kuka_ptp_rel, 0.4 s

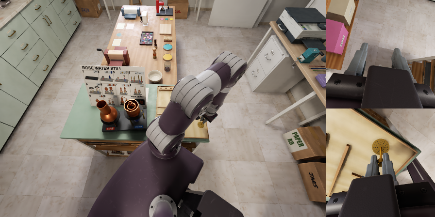R joints 105 36 42 93 1 9 -1, -26 -512 83, 0 0 -100, -97 26 0, 12. L joints 35 3 48 126 0 -42 1, 353 392 245, 58 40 -71, 58 -82 1, 52. Torso joints 838. Base. Head -55 60. Camera -22 -56 877, 29 -41 -86, -82 -57 0

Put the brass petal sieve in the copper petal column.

R: PTP_REL {A1 -5.83, A2 -12.03, A3 0.89, A4 11.01, A5 -0.40, A6 -0.02, A7 0.59}
R: GRIP(0.0)
L: PTP_REL {A1 -0.04, A2 0.03, A3 -0.01, A4 -0.04, A5 0.05, A6 0.03, A7 -0.01}
